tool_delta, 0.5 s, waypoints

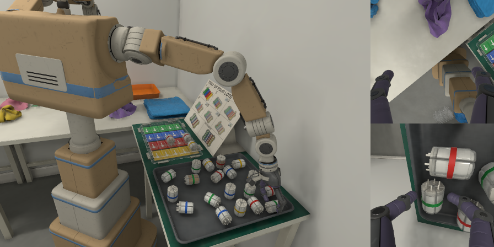R 339 598 574, 25 96 -15, -28 22 93, 50, tips 0 -33 146, 0 33 146. L -488 261 1283, 0 100 0, 94 0 -34, 126, tips 0 75 146, 0 -74 147. Base. Camera 634, 2 45 89, 100 -5 0

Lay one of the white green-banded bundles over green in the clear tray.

R501500503499500499492t500505500i500496500 L500500500500500500500 B500500500
